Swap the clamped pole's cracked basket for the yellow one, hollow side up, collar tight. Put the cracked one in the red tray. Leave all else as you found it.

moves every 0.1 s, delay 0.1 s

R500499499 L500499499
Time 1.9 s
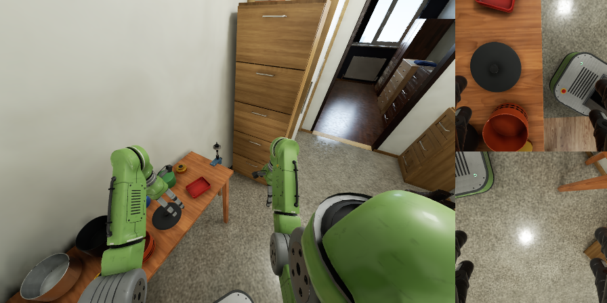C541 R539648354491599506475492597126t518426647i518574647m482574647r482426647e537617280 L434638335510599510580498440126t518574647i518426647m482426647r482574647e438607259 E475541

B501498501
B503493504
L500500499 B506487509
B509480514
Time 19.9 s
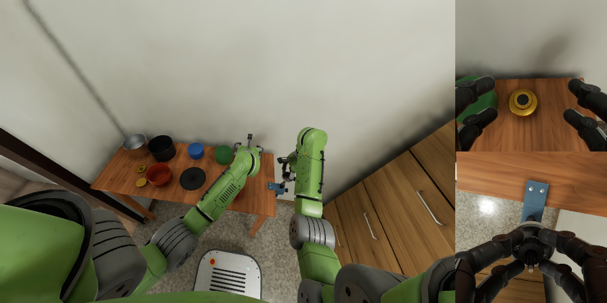C552 R571662343499600500506500600011t518487647i518514647m482514647r482486646e554622271 L522647371517561577598500479074t518545647i518455646m482455646r482545646e460617266 E509552

R499499499500555499500t500506500i500495500m500495500r500505500
R499499499500542500500t500506500i500495500m500495500
R500499499500519500500t500501499i500495500m500495500r500505500
Ri500495500m500500499r500502500
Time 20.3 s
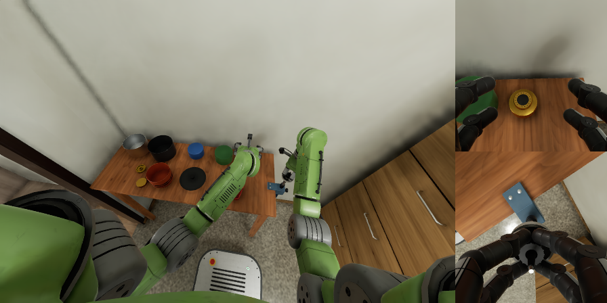C552 R570662343500600500568500573000t518493647i518509647m482510647r482490647e554626272 L522647371517561577598500479074t518545647i518455646m482455646r482545646e460617266 E509552

R499499499500499500500t500506498i500495498m500494498r500505498
R499499499500486500500t500510496i500490495m500490495r500510495
R500499499501464500500t500509497i500491495
R500499499501450500500t500508497i500490495m500491496
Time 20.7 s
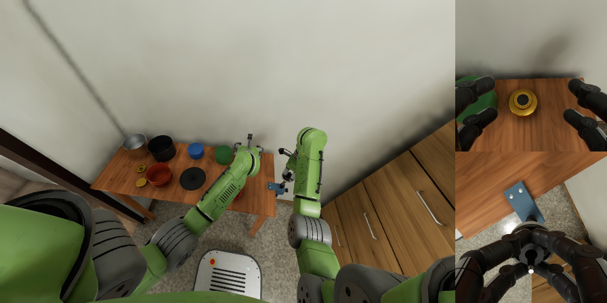C552 R570662343500600500556500583000t519495646i518507647m482506646r482493646e554625272 L522647371517561577598500479074t518545647i518455646m482455646r482545646e460617266 E509552

R499499499500445500500t500508496i500489494m500490495r500509496
R499499499500445500500t500509496i500487494m500489495r500510496
R499499499500445500500r500511495
R499498499500445500500i500487494m500489495
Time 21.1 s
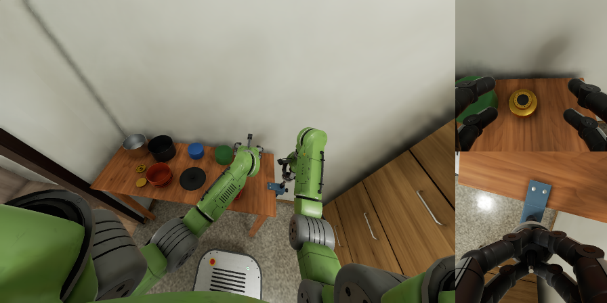C552 R571662343500600500478500598000t519496646i518507646m482506646r482494645e553622271 L522647371517561577598500479074t518545647i518455646m482455646r482545646e460617266 E509552

R499498499500445500500t499509496
R499499499500445500500
R499499499501445500500
R499498499501445500500
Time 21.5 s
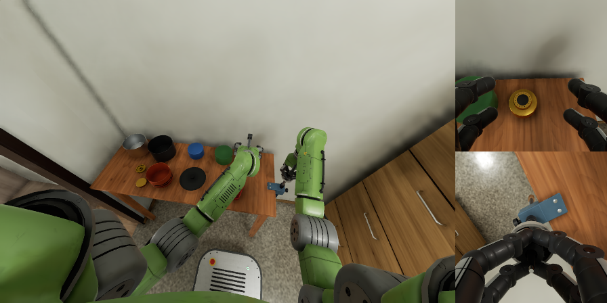C552 R570662343500600500413500549000t519497646i518507646m482506646r482494645e553619270 L522647371517561577598500479074t518545647i518455646m482455646r482545646e460617266 E509552

R499498499500445500500m500489495
R499499499500445500500
R499498499500445500500
R499498499500445500500
